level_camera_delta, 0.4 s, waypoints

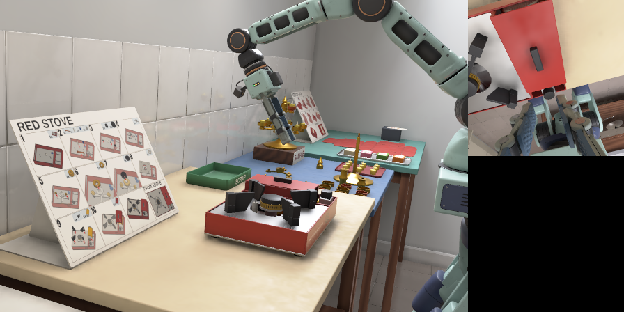R 157 197 1343, 49 85 -20, 37 0 93, 32. Base. Camera 1236, 2 19 98, 100 -8 0

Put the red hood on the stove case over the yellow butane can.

done
